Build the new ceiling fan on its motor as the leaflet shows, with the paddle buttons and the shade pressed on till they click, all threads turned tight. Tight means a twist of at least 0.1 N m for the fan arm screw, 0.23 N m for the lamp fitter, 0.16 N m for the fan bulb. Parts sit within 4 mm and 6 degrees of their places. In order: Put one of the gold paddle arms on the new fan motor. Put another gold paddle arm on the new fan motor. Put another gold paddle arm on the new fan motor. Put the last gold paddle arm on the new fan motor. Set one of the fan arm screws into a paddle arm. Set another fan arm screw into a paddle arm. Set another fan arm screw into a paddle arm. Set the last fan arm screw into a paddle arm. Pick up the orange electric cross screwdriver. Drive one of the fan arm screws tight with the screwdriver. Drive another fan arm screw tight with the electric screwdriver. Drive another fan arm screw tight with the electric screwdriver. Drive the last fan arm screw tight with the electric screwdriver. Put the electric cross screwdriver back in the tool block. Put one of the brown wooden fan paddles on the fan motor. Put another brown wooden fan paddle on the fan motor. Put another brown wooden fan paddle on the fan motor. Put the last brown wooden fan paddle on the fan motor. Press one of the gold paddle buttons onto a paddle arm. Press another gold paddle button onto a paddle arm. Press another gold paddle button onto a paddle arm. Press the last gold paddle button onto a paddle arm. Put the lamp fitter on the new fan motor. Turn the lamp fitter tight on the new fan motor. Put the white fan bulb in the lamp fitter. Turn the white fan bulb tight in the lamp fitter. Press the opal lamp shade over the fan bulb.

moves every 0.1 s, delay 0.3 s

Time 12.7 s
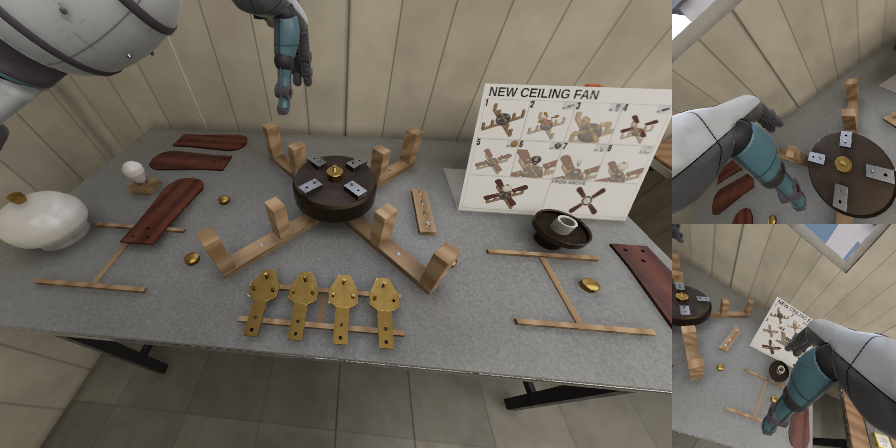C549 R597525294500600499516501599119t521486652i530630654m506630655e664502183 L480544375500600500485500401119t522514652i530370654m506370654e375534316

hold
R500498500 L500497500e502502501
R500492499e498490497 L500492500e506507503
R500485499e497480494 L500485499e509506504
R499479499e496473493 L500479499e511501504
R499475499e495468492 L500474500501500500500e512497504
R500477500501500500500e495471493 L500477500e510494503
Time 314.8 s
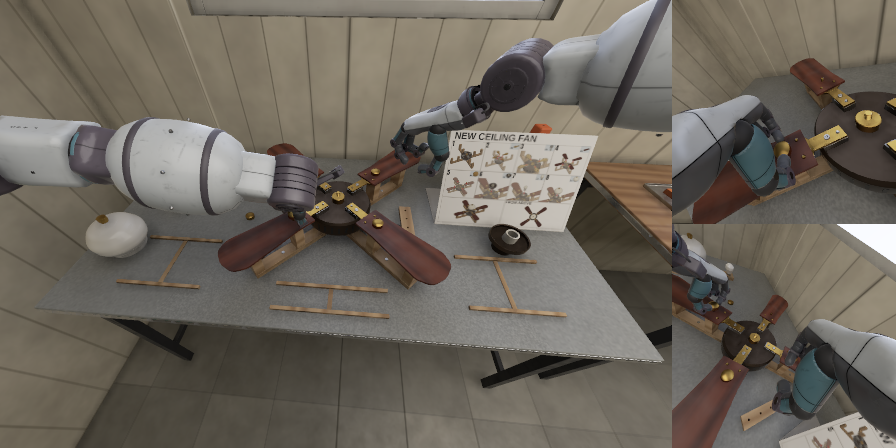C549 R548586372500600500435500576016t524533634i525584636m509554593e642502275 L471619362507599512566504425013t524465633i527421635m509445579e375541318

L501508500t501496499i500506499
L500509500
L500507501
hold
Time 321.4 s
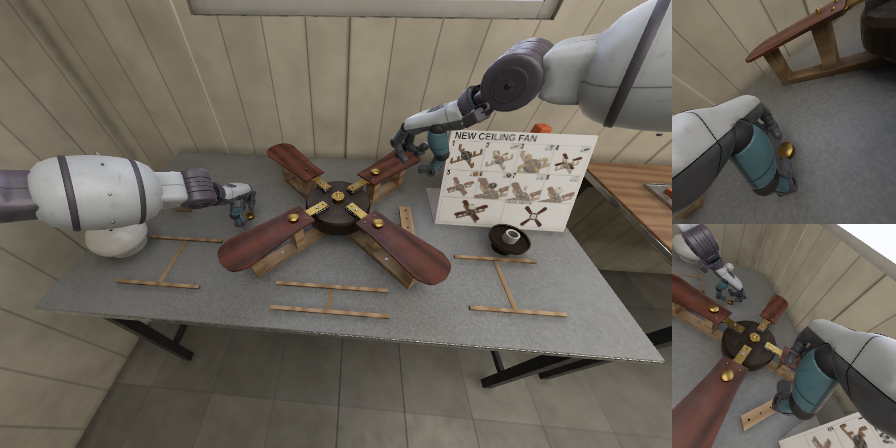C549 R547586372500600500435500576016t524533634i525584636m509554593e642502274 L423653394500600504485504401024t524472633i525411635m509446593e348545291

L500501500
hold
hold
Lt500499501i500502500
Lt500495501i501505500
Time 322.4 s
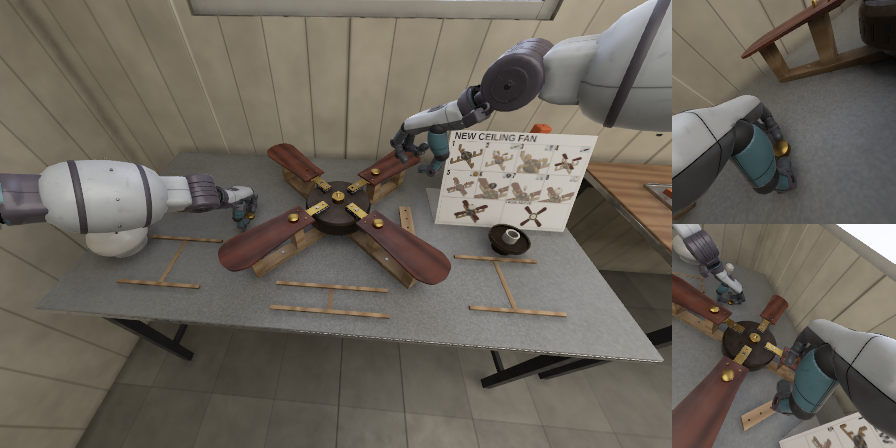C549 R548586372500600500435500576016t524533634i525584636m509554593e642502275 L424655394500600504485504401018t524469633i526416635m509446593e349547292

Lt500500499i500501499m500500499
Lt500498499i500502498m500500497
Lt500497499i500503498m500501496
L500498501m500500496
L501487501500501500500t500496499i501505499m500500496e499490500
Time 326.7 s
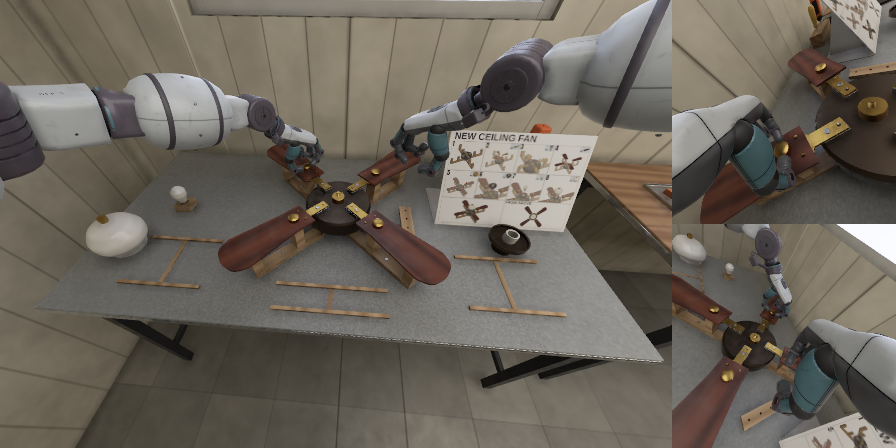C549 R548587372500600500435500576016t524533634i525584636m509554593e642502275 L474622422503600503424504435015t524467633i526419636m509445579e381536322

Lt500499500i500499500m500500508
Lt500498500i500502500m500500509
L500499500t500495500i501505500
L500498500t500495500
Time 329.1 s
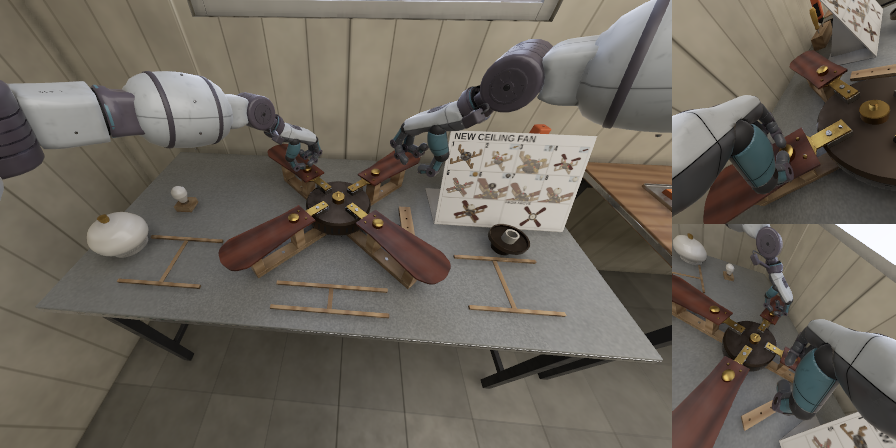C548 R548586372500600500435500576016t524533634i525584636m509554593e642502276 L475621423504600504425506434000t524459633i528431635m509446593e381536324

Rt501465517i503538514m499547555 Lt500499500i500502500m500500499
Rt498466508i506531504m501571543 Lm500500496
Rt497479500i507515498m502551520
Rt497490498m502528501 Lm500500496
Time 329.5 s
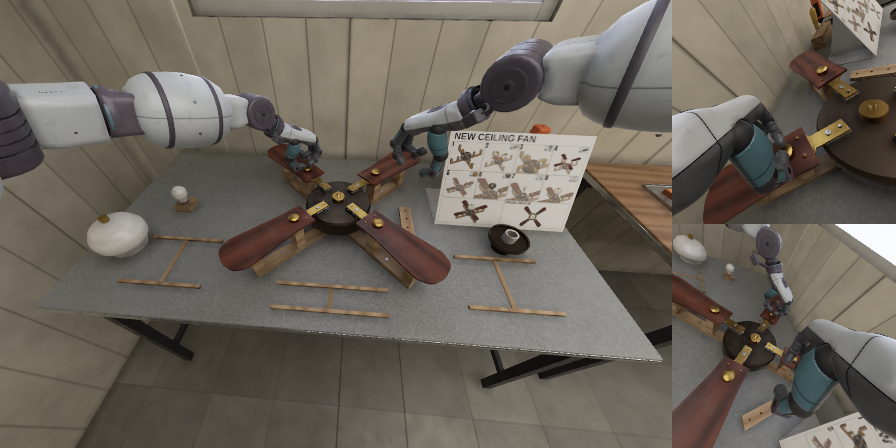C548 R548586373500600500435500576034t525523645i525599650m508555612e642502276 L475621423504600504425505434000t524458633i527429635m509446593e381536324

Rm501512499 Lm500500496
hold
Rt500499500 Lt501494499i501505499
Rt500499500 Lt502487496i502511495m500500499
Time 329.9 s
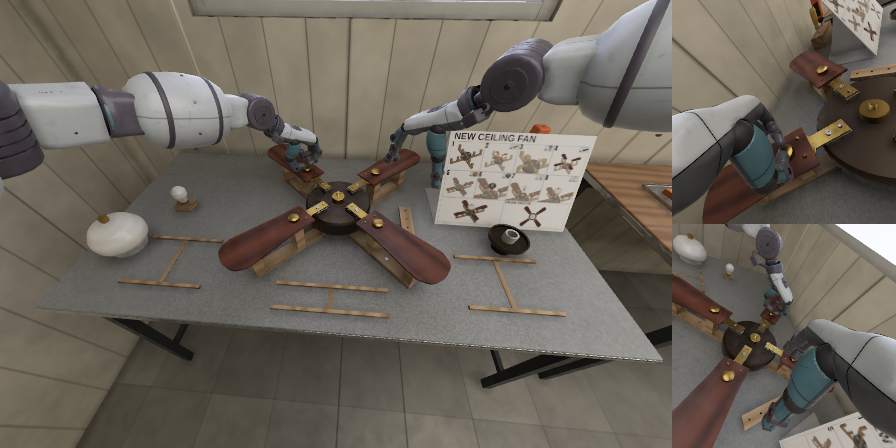C548 R548586372500600500435500576115t522489652i533626655m509622655e642502275 L475622423504600504425505434001t524459632i527430634m509446589e381536323

Lt503481492i504517491m500500497
Li503514493m500500496
R503502502500498500500t500502500i501501499m500497500 L499510500t502488496i502509496
R510506501500495500500t500506501i501497499m500493500 L499502500t501496499i500501500m500500502
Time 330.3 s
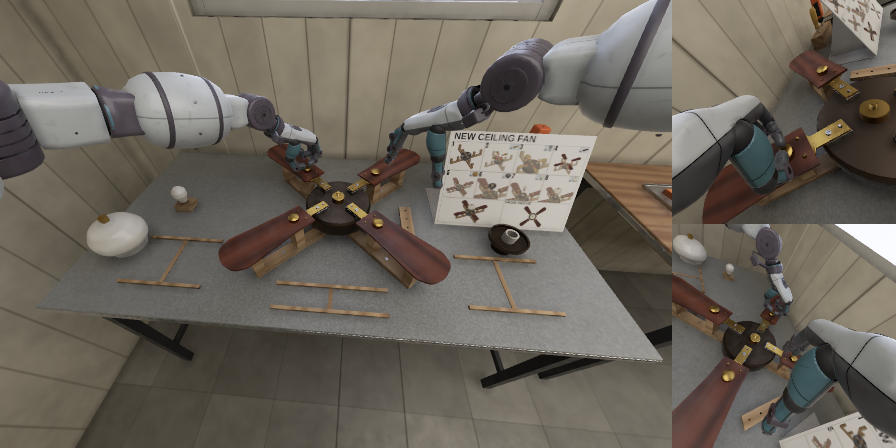C548 R548586372500600500435500576119t521486652i533625655m509630654e642502275 L475622423504600503425505434000t524456631i528433633m509445586e381536323

R519510500500492500500t500509501i500495499m500490500 L499492500t500508504i498488503m500500507
R527513498500488500500t500511501i500493498m500490500 L500482499t500514503i497482504m500500505
R531515495500485500500t500511501i500492499m500490500e516527488 L499472494500498500500t500515503i498483503m500500503e493484495
R535517495500483500500i500491500m500490500e515529488 L494467481500494501500m500500505e485473488
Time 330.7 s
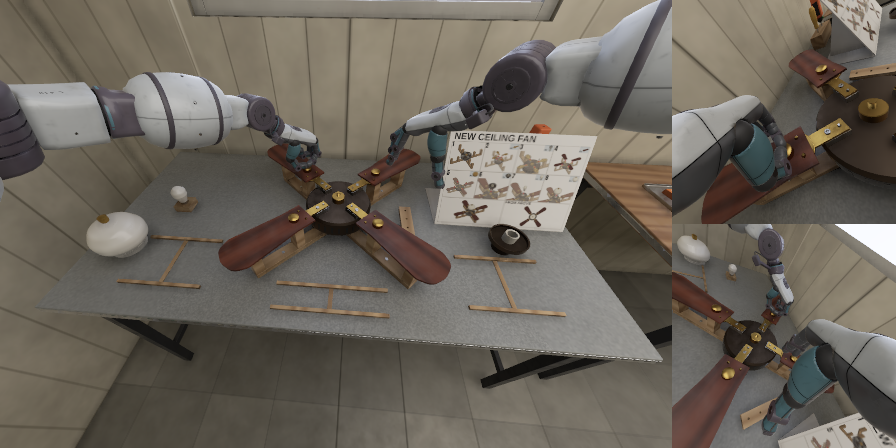C548 R549587372500600500432500574116t521488652i534623656m509626654e643504274 L475622422504600503424505435000t524452630i529436631m509446583e381536323

R538518495500481500500i500490500m500489500e513530490 L489466467499489501500e475467479
R540520495499481500500t500501498i500490500m500489500e511529491 L485471454499485501500
R540521495499481499500t500505499i500490500m500489500e508526493 L483477446498483501500
R540521495500480499500t500508499i500490500m500489500e505522496 L482478444498482501500
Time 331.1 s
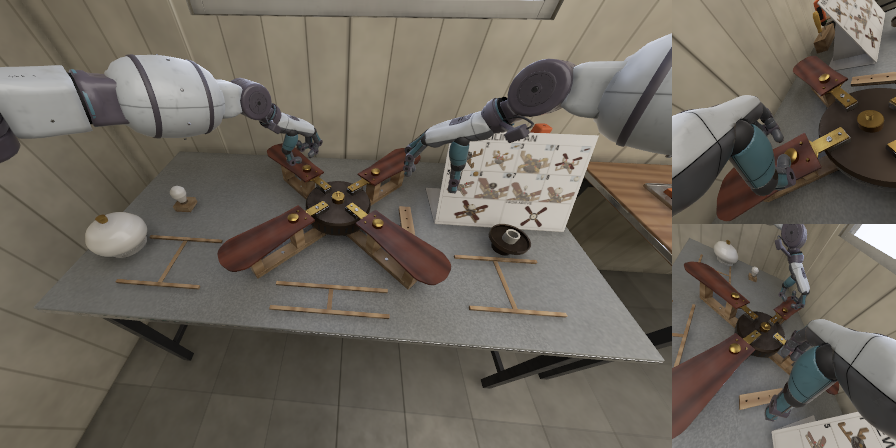C549 R562593371500600501418500558089t522503655i534612654m509613654e650515269 L473612418503600503427504432015t524466633i526417635m509446590e377529319

R539520496500480499500t500510500i500489500m500489500e502519500 L481478443498481501500
R540521496499480499500t500510500i500495500m500495500e500516502 L481478443498481501500
R540521495499480499500t500511500i500496500m500496500e498516506 L482479444498482501500
R540520496499480499500t500511500e497513506 L484480449497483501500
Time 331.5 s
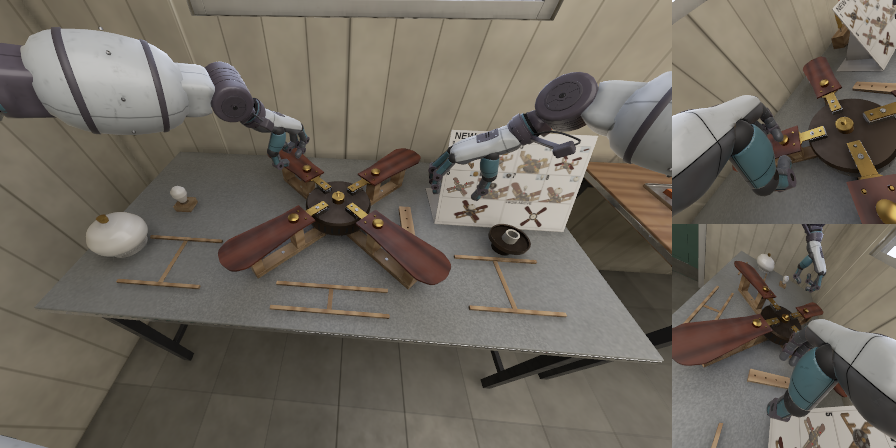C549 R579602369500600501405500531071t522508653i534599654m509599654e654527265 L467600397502600503446503416016t524467633i526417635m509446593e363518306

R540521496499480499500t500503500i500497500m500497500e495512509 L486484456497485501500
R540521496499480499500i500501500m500500501e494511510 L490488468498489501500
R540521496499480498500t500501500i500500501m500501500e493511511 L494492481498494502500
R540522496499480498500t500505500i500498500m500498500e492510512 L497498491
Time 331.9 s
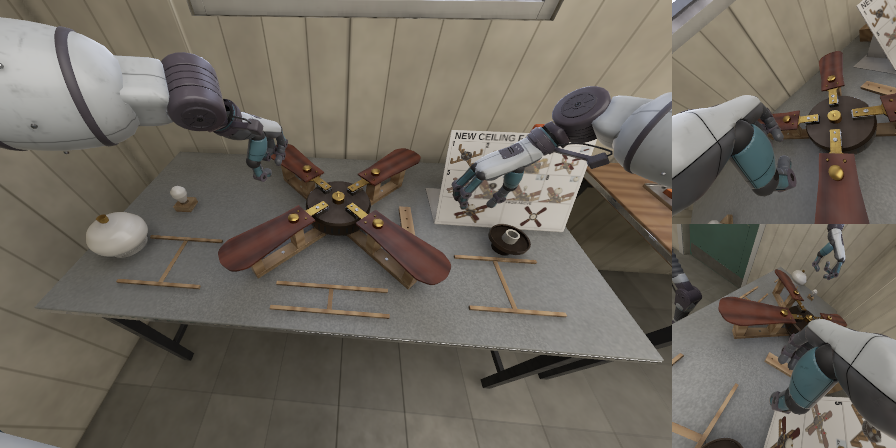C549 R596609367499600501400499502051t522521653i534592654m509591654e654534266 L459590373501600502471502404016t524468633i526417635m509446593e350517291

R539520496499481498500t501514498i499493499m500494498e491508514 L499500499499499501500
R536519496499482498500t500501500i500500499m500501500e490507514 Le501503501
R532516497499483498500t499498500i500503500e490506514 L500500500
R529515496499485498500t499495501e491506513
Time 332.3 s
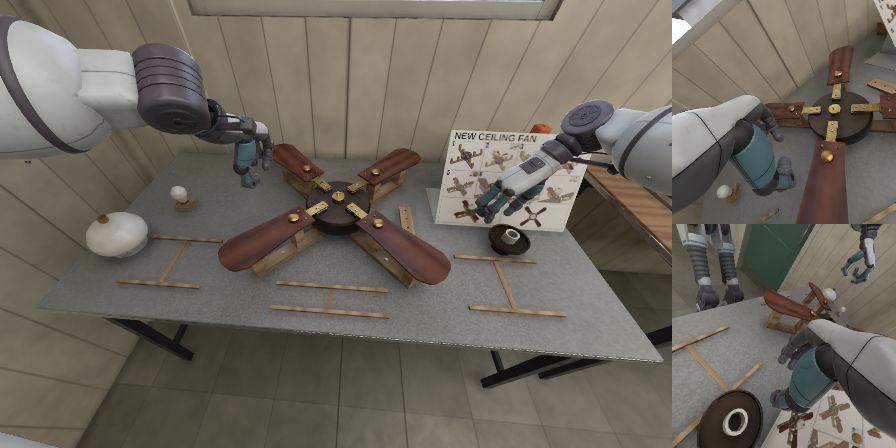C549 R613618365499600501404499472048t522523653i534591655m509591654e652539270 L456586364500600501481501402016t524468633i526417635m509446593e347517287

R524512497499488498500m500501500
R518509499500491498500
R512507499500494498500
R506503500
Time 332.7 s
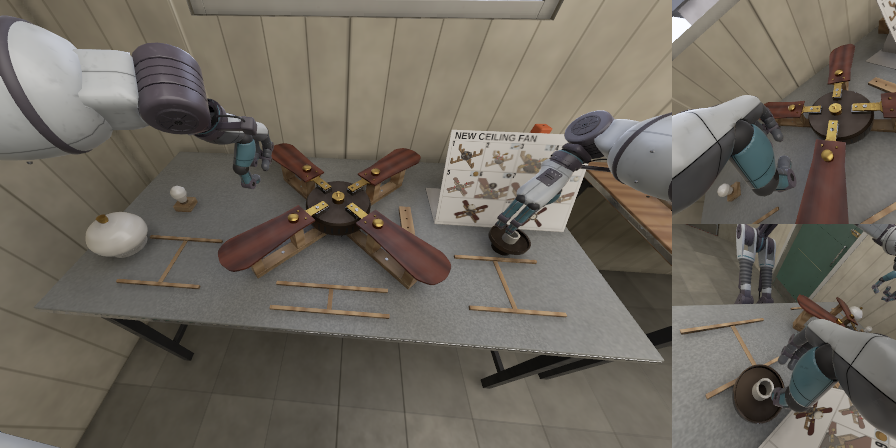C549 R627625363499600500414499449045t522526653i533591654m509591654e648542275 L456586363500600500482500402016t524468633i526417635m509446593e347518287

R501501500499499499500
hold
hold
hold
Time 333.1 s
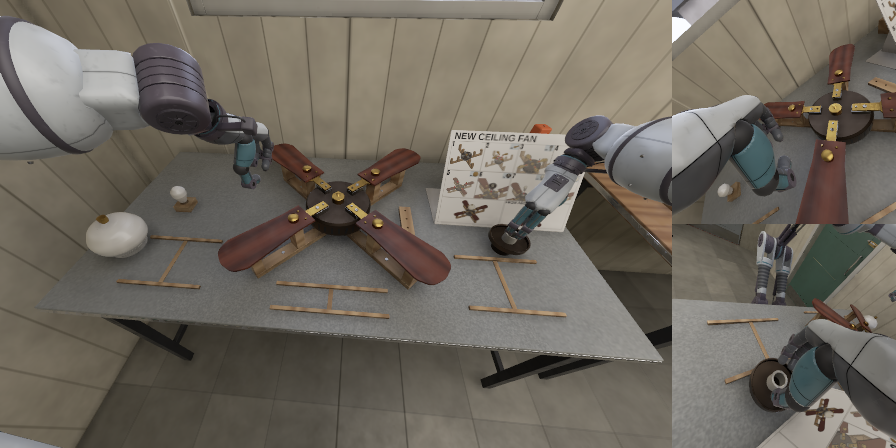C549 R633628363500600501419500442046t521525653i533591654m509591654e647544277 L456587364500600500482500402016t524468633i526417635m509446593e347518287

R497507501
R494513501
R495516500
R498514500
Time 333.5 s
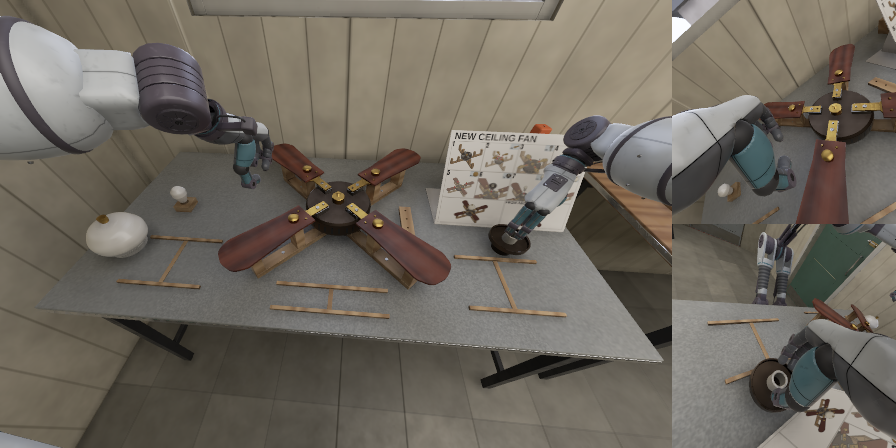C549 R633628363500600500419500441046t521525653i533591654m509591654e646544277 L456587364500600500482500402016t524468633i526417635m509446593e347518287

R500512500e498502502
R501508500
R500503500
hold
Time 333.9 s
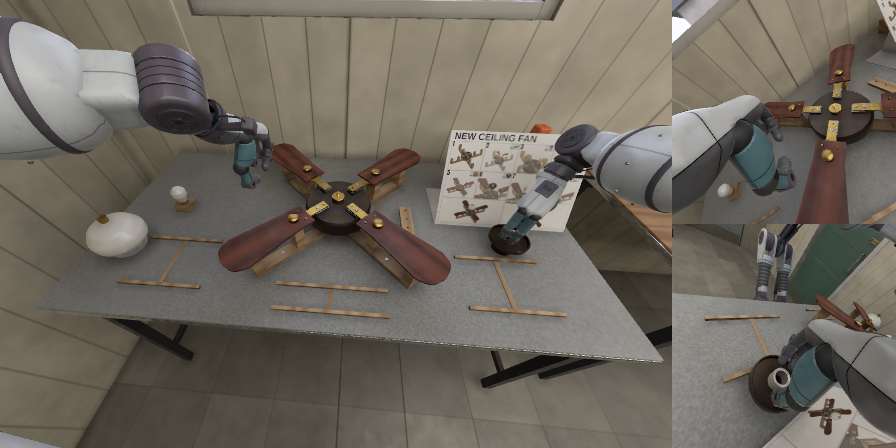C549 R631634363500600500419500441046t521525653i533591654m509591654e645547278 L456587364500600500482500402016t524468633i526417635m509446593e347518287

hold
hold
Rt500504500i500497500m500497500
Rt500508500i500494500m500494500
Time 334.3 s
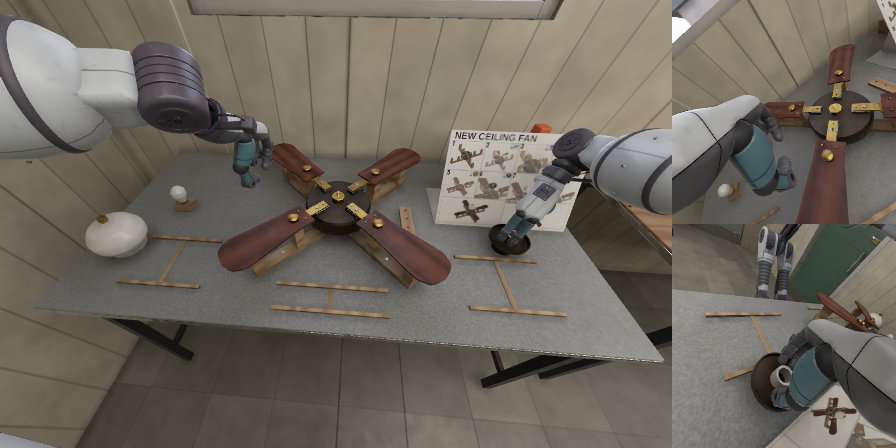C549 R631636363500600500419500441046t521525653i533591654m509591654e645547279 L456586363500600500482500402016t524468633i526417635m509446593e347518287

Rt500510500i500491500m500491500
Rt500509500i500490500m500490500
Rt500506498i500498499m500497499
Rt501517495i499494498m500494497
Rt503529490i498489496m499489494
Rt503529490i498487496m499487494
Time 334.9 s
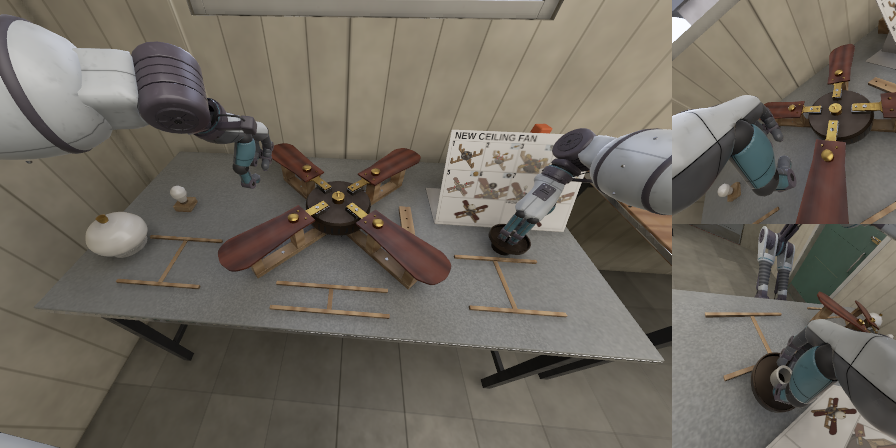C549 R631636363500600500419500441030t521533654i534583655m509584655e645547279 L456586363500600500482500402016t524468633i526417635m509446593e347518287

R498493500t503529490i498485496m499485495
R496481501500499500500
R485473504501495500500
R466472508500489500500e492486511
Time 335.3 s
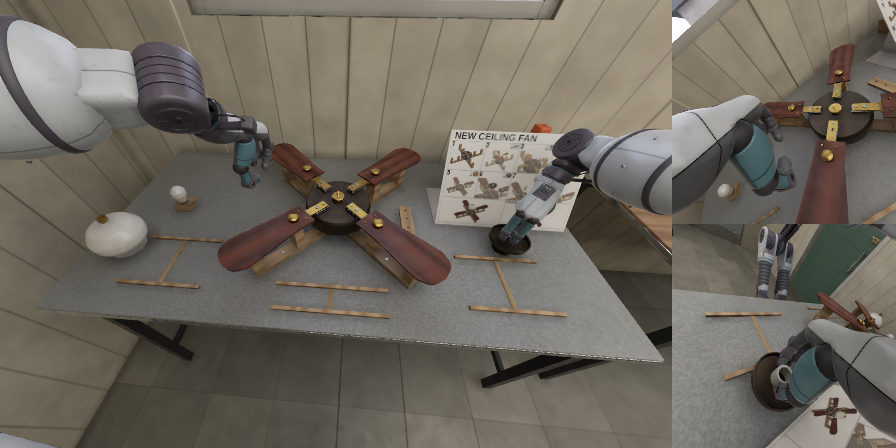C549 R631636363500600500419500441027t522536652i533583654m508583653e645547279 L456586363500600500482500402016t524468633i526417635m509446593e347518287

R450476512500484500500e484486520
R442481514500482500500e479489526
R441484514500482500500e476493528
R441486513499482500500e472494529
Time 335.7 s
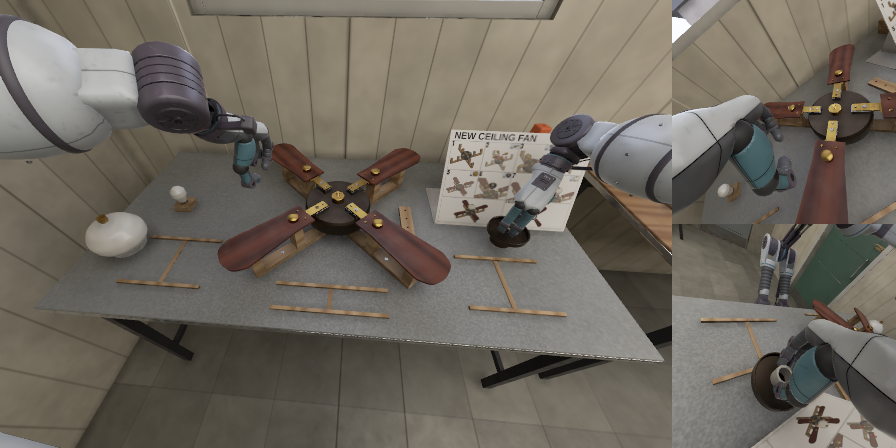C549 R624627364500600500424500435026t522536652i533583654m508583654e644543280 L456586364500600500482500402016t524468633i526417635m509446593e347518287

R441484513500481500500e469493531
R441485513500481500500e466492531
R440485513500482500500t501528490e464493530
R440485513500482500500e461493530
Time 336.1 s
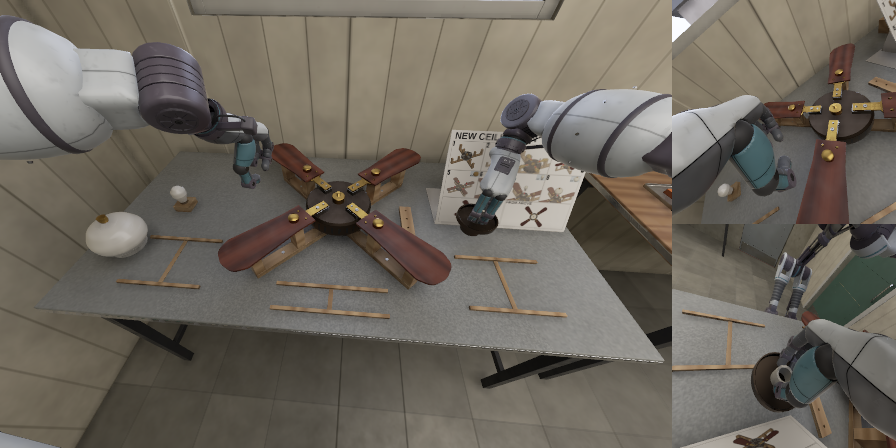C549 R599620370500600500444500417026t522536652i533583654m508583654e634539291 L456587364500600500482500402016t524468633i526417635m509446593e347518287

R440485513500481501500e458493529
R441485513500481500500e455493528
R441485513500482500500e452494527
R441486512500482500500e450494525
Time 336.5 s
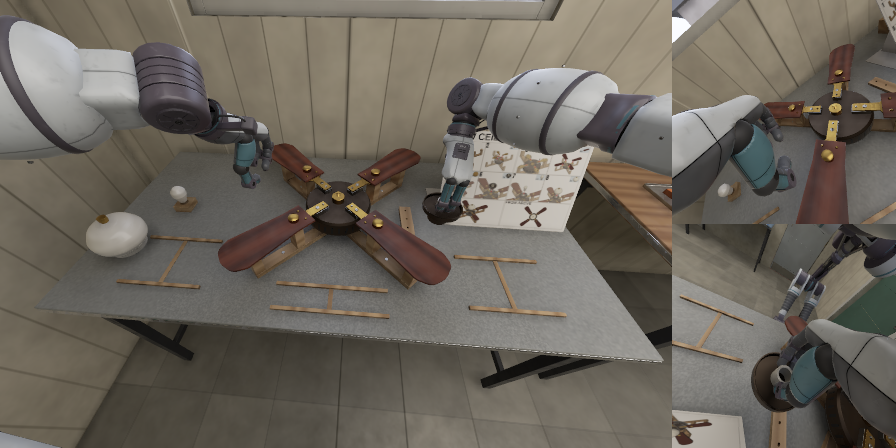C549 R574613375500600500469500405026t522536652i533583654m508583654e619536304 L456587364500600500482500402016t524468633i526417635m509446593e347518287

R441485513500481500500e446492523
R441486513500481500500e444494520
R440486513501482500500e442495518
R440486513501482500500e439494515
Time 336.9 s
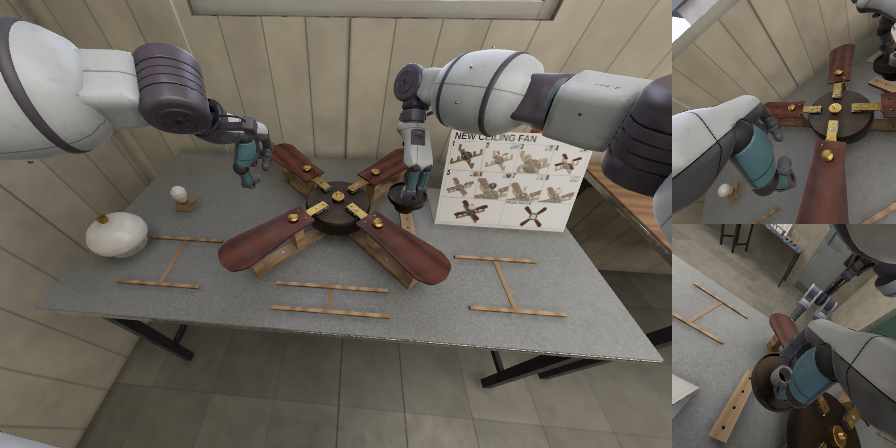C549 R549607381500600500497500400026t522536652i533583654m508583654e598533315 L456587364500600500482500402016t524468633i526417635m509446593e347518287

R443488512501482500500e438492512
R448493511501483500500e440489507
R458497509501486500500e448491504
R470500506501491500500e462495502
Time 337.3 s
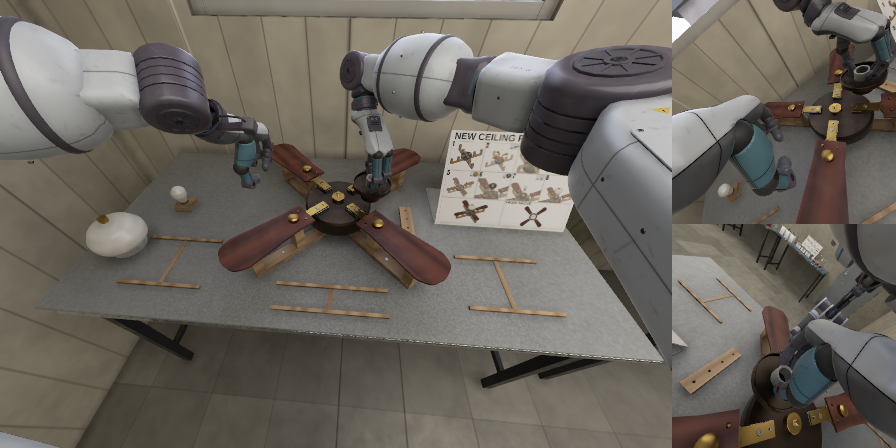C549 R523601386500600500524500403026t522536652i533583654m508583654e573531323 L456587364500600500482500402016t524468633i526417635m509446593e347518287

R484501504501495500500e478498501
Re492497500
R500499500
hold
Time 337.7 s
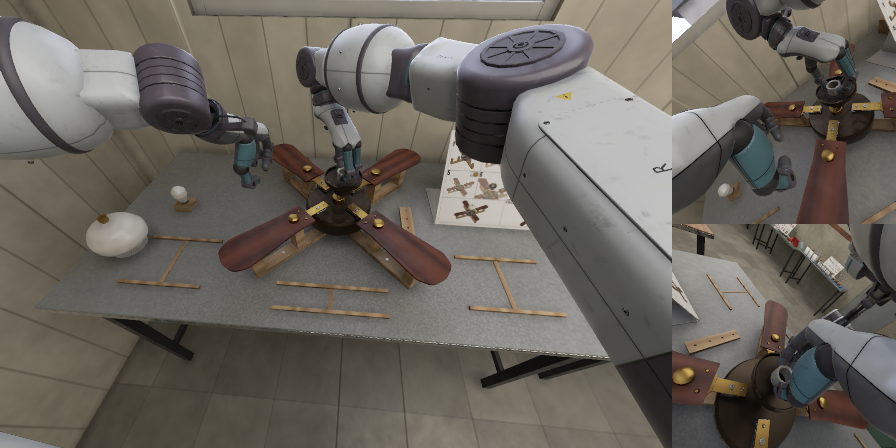C549 R505600390500600499544500410026t522536652i533583654m508583654e551528325 L456587364500600500482500402016t524468633i526417635m509446593e348518287

hold
hold
R498503500499500499500
R497506500e490503501
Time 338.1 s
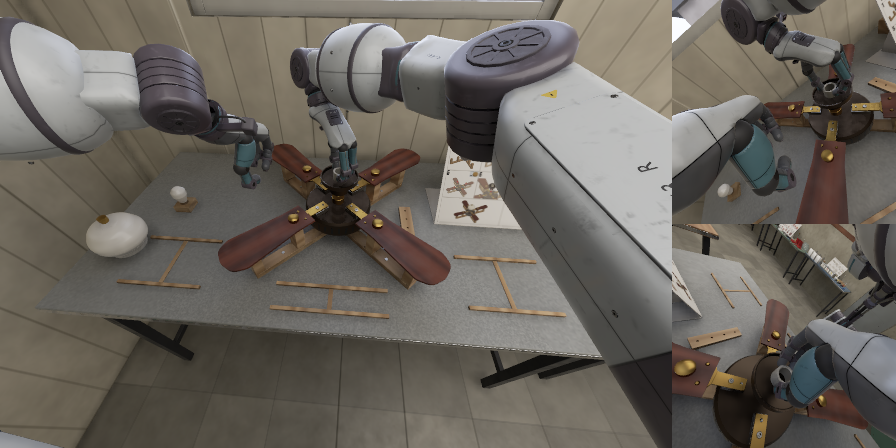C549 R503600391500600500545500411026t522536652i533583654m508583654e548528325 L456587364500600500482500402016t524468633i526417635m509446593e347518287

R497508500499500499500
R500506500
R500507499
R500506500
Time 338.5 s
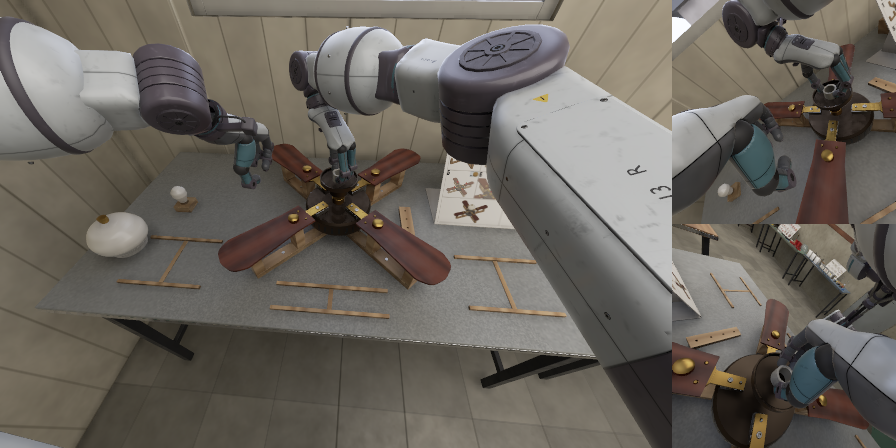C549 R502601391500600499545499411026t522536652i533583654m508583654e546529325 L456587364500600500482500402016t524468633i526417635m509446593e347518287

R500504500
hold
hold
Rt501528491
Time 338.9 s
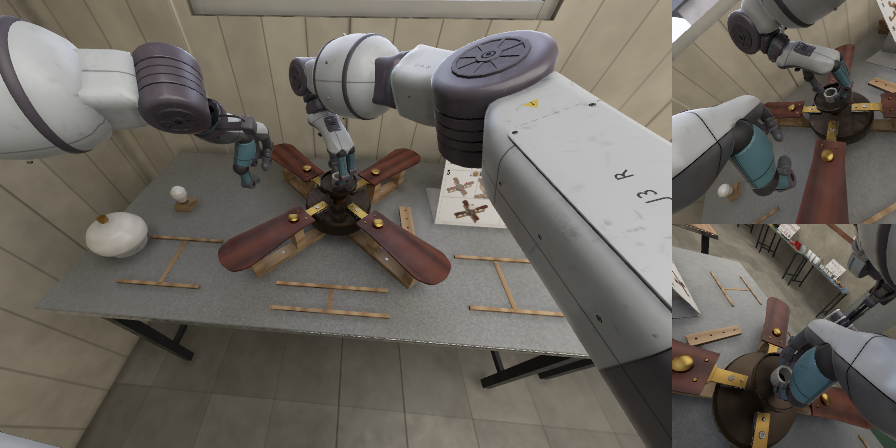C549 R502604391501600499545499411026t522536652i533582654m508583654e545530325 L456586363500600500482500402016t524468633i526417635m509446593e347518287

R500500499500501500500
R501501499501510500500e508509501
R501501499501521501500e515517501
R502502499501531501500t501527491i499488496e521526502
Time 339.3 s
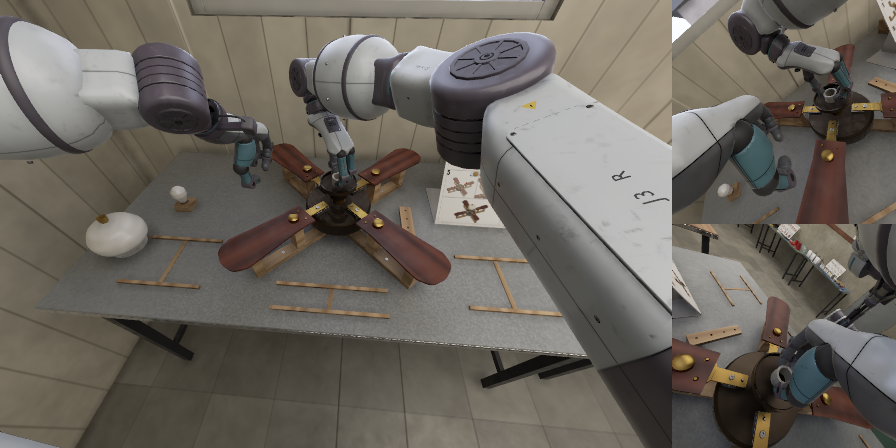C549 R502604391501600499545499411026t521536652i533582654m508582654e545530325 L456587364500600500482500402016t524468633i526417635m509446593e347518287

R502502499500539501500
R502502499499547501500
R502502499499553500500e551510495
R502501499500555501500
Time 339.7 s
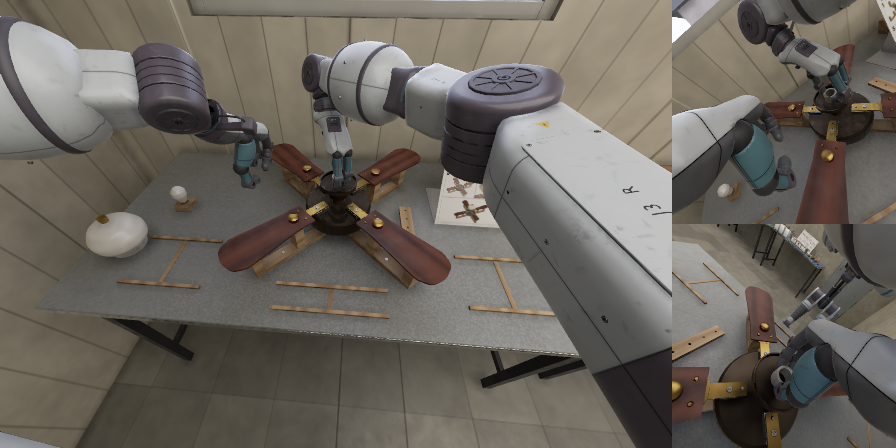C549 R502604391501600501512501401026t520535653i534581654m508582654e551536325 L456587363500600500482500402016t524468633i526417635m509446593e347518287

R501501499500555501500e571504485
R501501499500556502500t504527491i498489497m500487495e572500482
R501501499500555502500
R500501499500552502500e561491477
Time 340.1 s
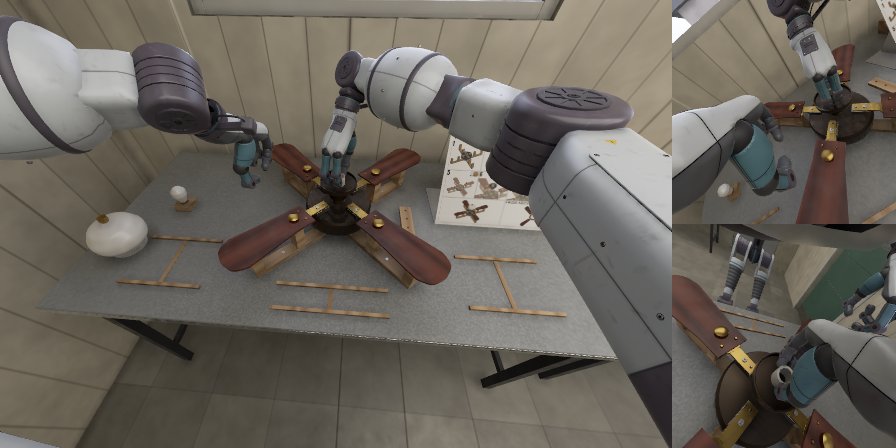C549 R503605390502600501440502420026t519535652i534581653m508583654e571541324 L456586364500600500482501402016t524468633i526417635m509446593e347518287

R500500499500548503500
R499500499501543503500e539477481
R498500499501537502500
R498500499501534501500e514464490
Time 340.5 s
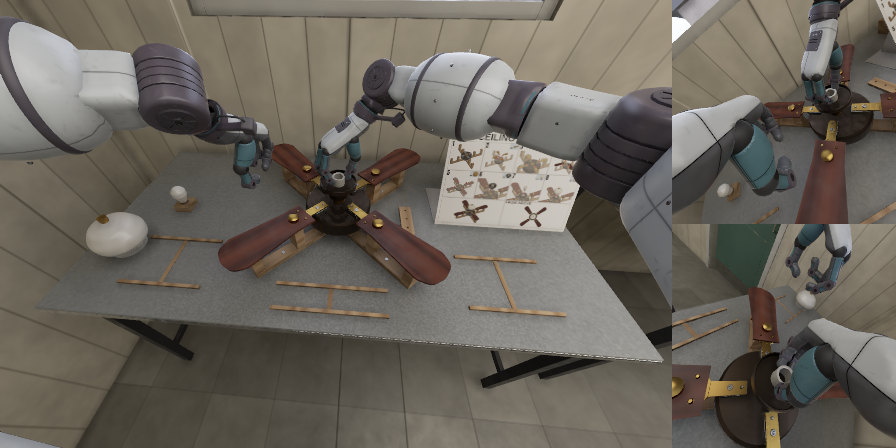C549 R502606390502600500401502486027t520535653i534581654m509583654e597539316 L456587364500600500482500402016t524468633i526417635m509446593e347518287

R497500499501531501500e506458492
R497500499501527502500
R496500499500524501500t504528491e488456498
R496500499500523500500
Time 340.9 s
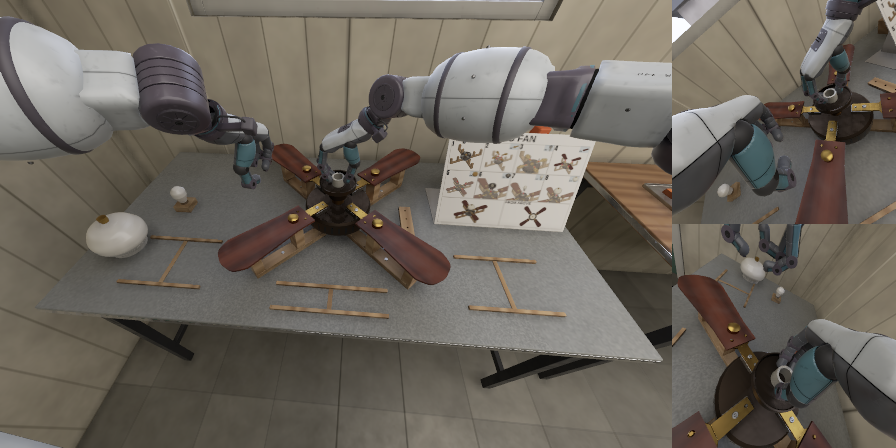C549 R502606389501600500408501540027t520535653i534581654m509583654e609527310 L456587364500600500482500402016t524468633i526417635m509446593e347518287

R495501498500522500500e485467499
R496501498500523500500e492487500
R496501499500526500500e497505503
R496501499500528500500t508528491e503519504
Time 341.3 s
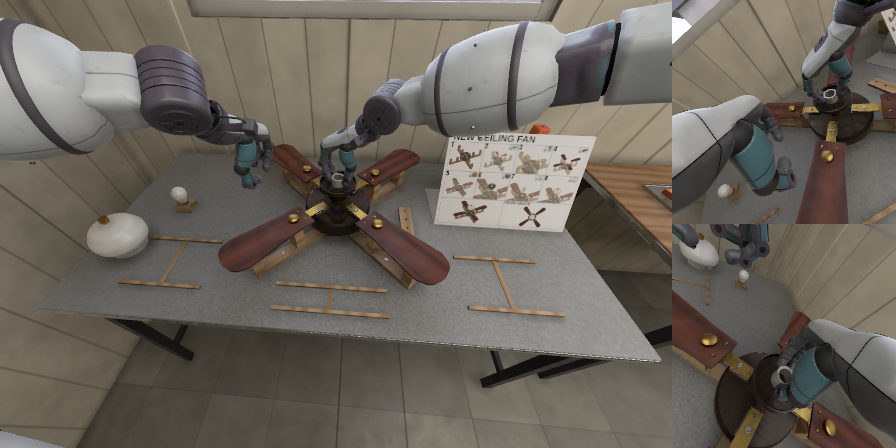C549 R502607389500600500429501570027t519535653i533581654m509583654e605509308 L456587364500600500482500402016t524468633i526417635m509446593e347518287

R496501499501528500500e504529506
R496501500501532500500e494524510
R496501500500540500500e478510514
R495501500499547500500e464503517
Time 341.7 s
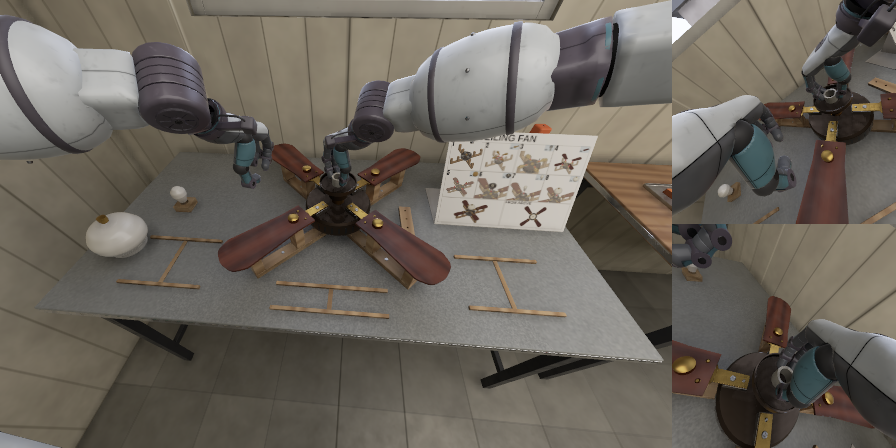C549 R502606389500600499461501592026t519535652i533581653m509583654e604509309 L456587364500600500482500402016t524468633i526417635m509446593e347518287

R495501500499552499500e453500520
R496502500499554499500e446503521
R496502501499555498500e443508520
R497502501499555498500e443513518
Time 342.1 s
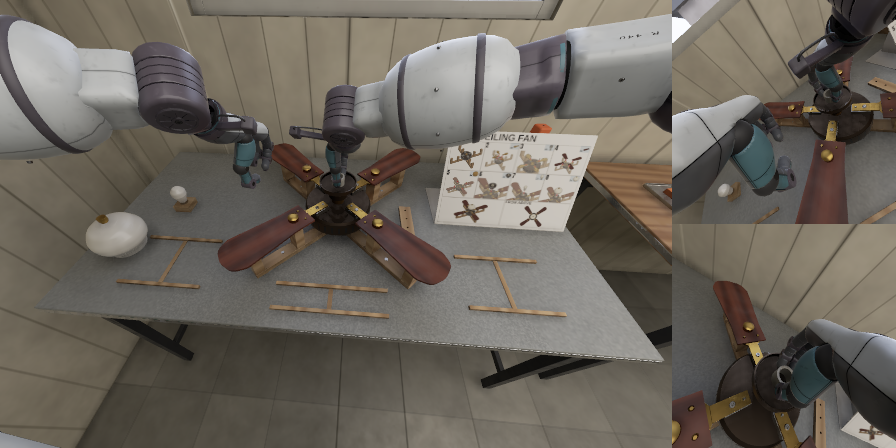C549 R502606389498600500521501598027t520535653i533581654m509583654e598515313 L456586364500600500482500402016t524468633i526417635m509446593e347518287

R498503501498555498500e444510514
R499503501498555499500
R500503501498555499500e455520509
R500503501498554499500t506528491i498487497m500486495e462529507
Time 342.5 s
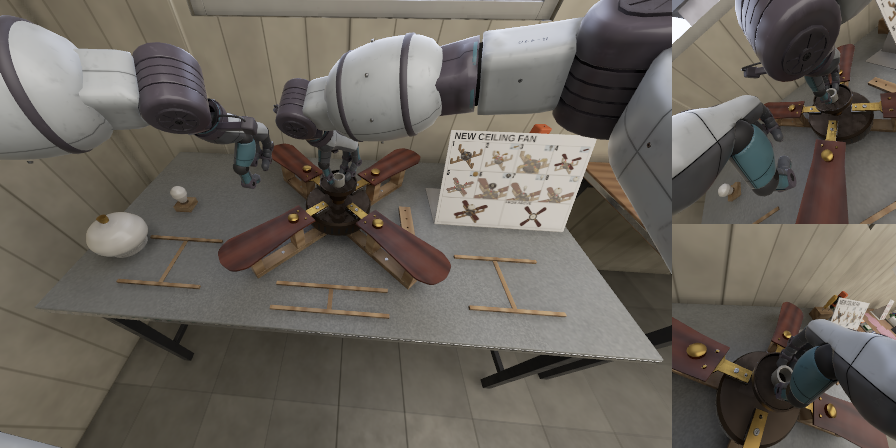C549 R502606390499600501586501552027t521535653i534582654m509583654e577518321 L456587364500600501482500402016t524468633i526417635m509446593e347518287

R501503501498549499500e471538506
R502503500498540499500e478524503
R502504500499525499500
R500504500499512500500t503527491m499488495e489495500
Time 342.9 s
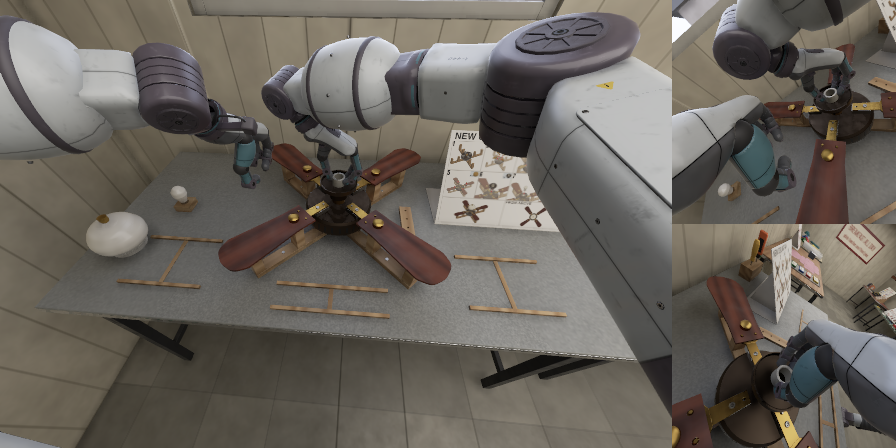C549 R502605390499600501597501475026t522536653i534582654m509583654e560526325 L456586364500600500482500402016t524468633i526417635m509446593e347518287

R498505498498505500500e481471498
R499505499499505500500e473454495
R501504500500507500500e476464495
R501503500499507500500e485485497
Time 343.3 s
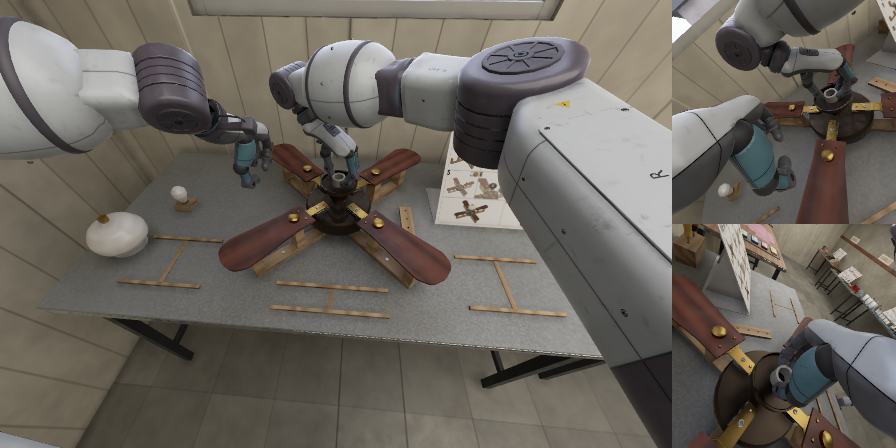C549 R502605391500600500584500445026t523535653i534582654m509582653e553531325 L456587364500600501482500402016t524468633i526417635m509446593e347518287

R502503500499504501500
Rt501527491m500488496
hold
hold
